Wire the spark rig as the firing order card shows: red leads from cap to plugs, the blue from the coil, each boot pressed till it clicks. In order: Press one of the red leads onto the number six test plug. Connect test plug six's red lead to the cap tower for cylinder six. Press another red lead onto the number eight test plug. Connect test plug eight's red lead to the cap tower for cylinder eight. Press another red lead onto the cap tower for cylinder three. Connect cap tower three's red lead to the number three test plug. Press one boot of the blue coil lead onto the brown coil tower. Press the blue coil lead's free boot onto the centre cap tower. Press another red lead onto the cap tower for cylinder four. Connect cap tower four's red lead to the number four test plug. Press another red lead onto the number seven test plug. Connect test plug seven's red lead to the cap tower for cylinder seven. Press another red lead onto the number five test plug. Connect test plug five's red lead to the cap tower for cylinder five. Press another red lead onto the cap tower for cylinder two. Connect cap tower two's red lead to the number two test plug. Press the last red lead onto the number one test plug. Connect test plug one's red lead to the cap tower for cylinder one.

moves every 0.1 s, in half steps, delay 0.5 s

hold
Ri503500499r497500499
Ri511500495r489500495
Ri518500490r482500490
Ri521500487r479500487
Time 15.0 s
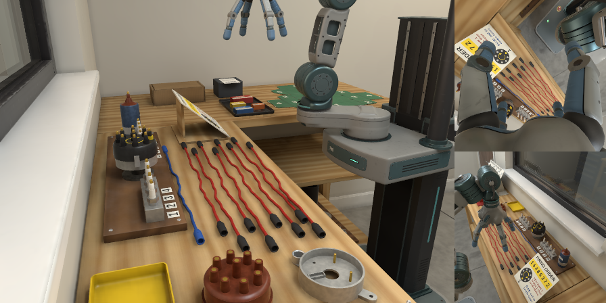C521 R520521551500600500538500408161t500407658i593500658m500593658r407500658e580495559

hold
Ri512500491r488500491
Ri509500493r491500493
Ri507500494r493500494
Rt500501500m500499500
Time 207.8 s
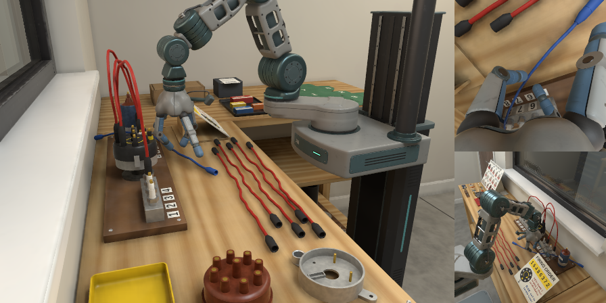C521 R461593512496600506419500442021t500480657i624500638m500520657r376500638e517489537

R507522497
R500520500
R498514501
R500506500
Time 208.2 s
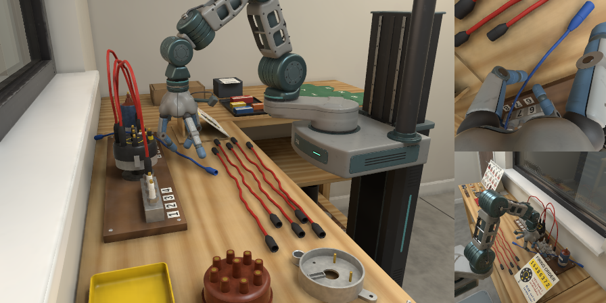C521 R464594510497600503417499445021t500480657i624500638m500520657r376500638e518488537

hold
hold
R502502499
R502502499499498498500t500505500m500496500
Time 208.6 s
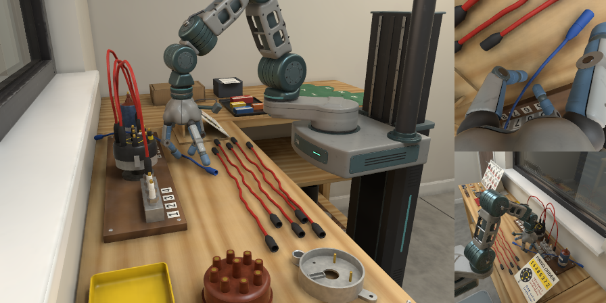C521 R466598508498600503416500446021t500480657i624500638m500520657r376500638e517489535

hold
Rt500505500m500496500
Rt500505500m500495500
Rt500505500
Rt500505500m500495500
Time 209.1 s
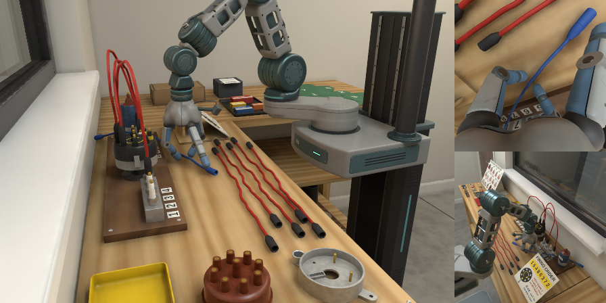C521 R466599508498600503416500445021t500480657i624500638m500520657r376500638e516489535

Rt500505500m500495500
Rt500506500m500495500
Rt500507499m500493499
Rt500504498m500496498
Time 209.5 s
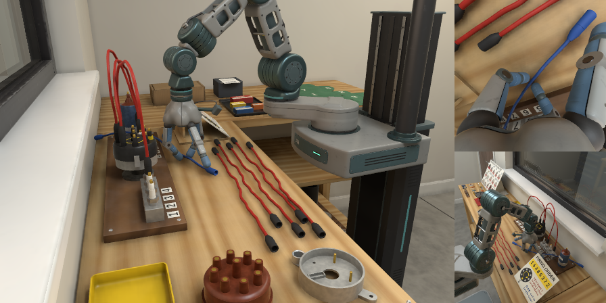C521 R467600508498600503417500445012t500485658i624500638m500516657r376500638e516489535

Rt500508496i499500501m500489495r501500501
Rt500511494i496500503m500484492r504500504
Rt500513493i493500506m500482490r507500506
Ri493500506r507500506
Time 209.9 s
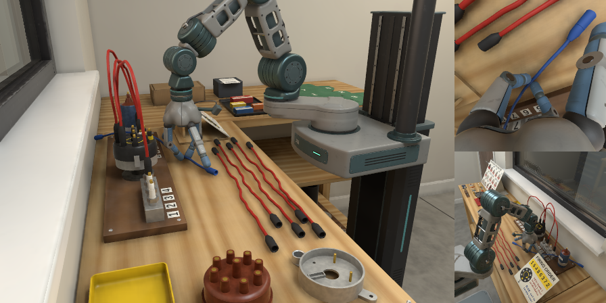C521 R466600508498600503417500445004t500490659i624500638m500513659r376500638e516489535

Ri493500505r507500505
Ri493500505r507500505
Ri493500505r507500505
Ri493500505r507500505
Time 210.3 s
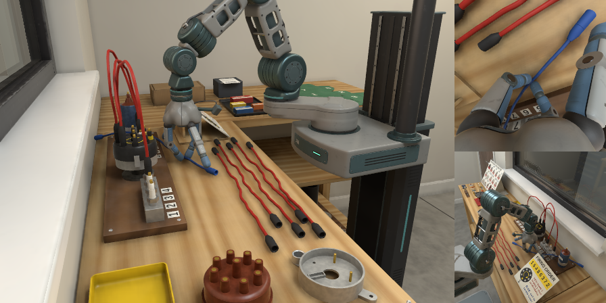C521 R466600508498600503417500445004t500490659i623500639m500513660r377500639e516489535

Ri493500505r507500505e500496491
Ri493500504r507500504
Ri496500502r504500502e504492480
Re506492475
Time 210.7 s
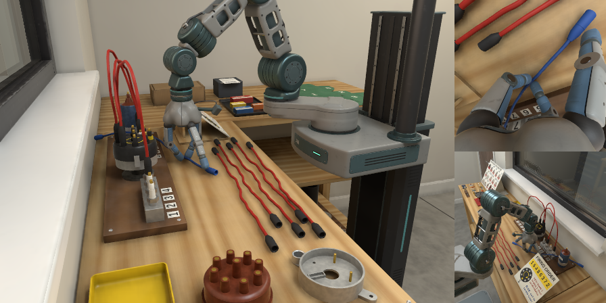C521 R466600508498600503417500445003t500490659i614500646m500513659r386500646e516489535

Ri497500502r504500502e506492475
Ri496500502r504500502e505494478
Rr504500502e505494478
R500498500i499500500r503500501e508496479
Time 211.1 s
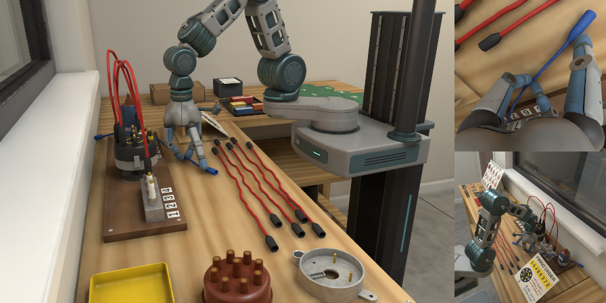C521 R467600508498600503417500445003t500490659i606500652m500513659r394500652e516489534

R503476501i498500501r503500501e522492490
R508450503i498500501e537488507
R515424504501502502500i497500501
R521410501
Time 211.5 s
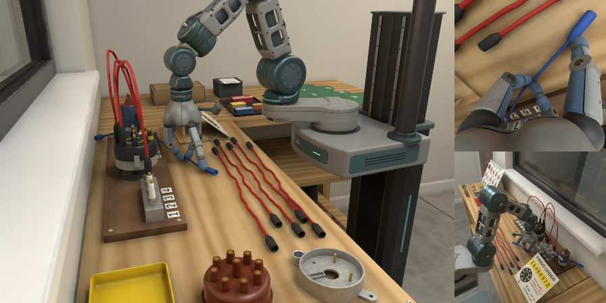C521 R467600508498600502417500445003t500490659i602500654m500513659r399500654e517487529

R529404500500498509500
R535404499501496515500
R541408498503498521500
R545414496504500527500
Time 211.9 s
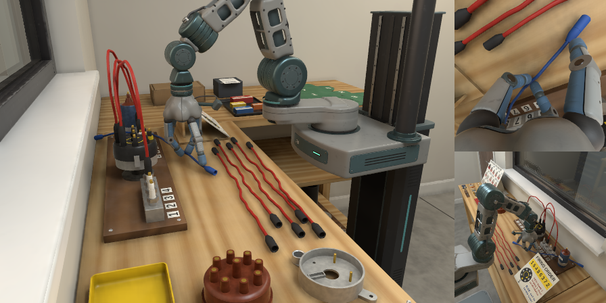C521 R467594508498600503417500445003t500490659i599500655m500513659r402500656e522485527

R546416494500500529500
R547414495496500524500
R545412496487500515500
R545412496480498505500
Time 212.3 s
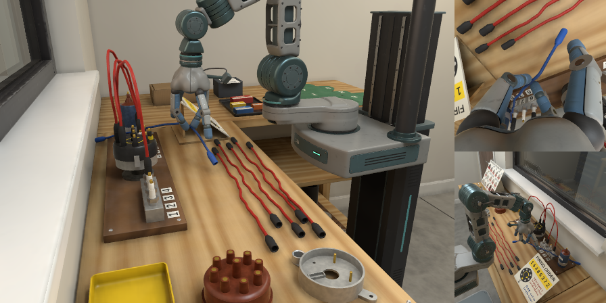C521 R473575508491600502417494444003t500490659i597500656m500513659r403500656e540483534

R538422500478494500500
R530434499479492499500
R524448500482494500500
R520458499488496503500
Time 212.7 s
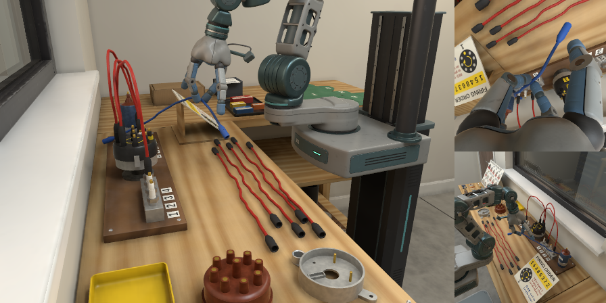C521 R482556508472596502420478444003t500490659i597500656m500513659r403500656e559489545

R517466499492500506500
R515470495495502509500
R514470498498504510500
R514470498501504511500
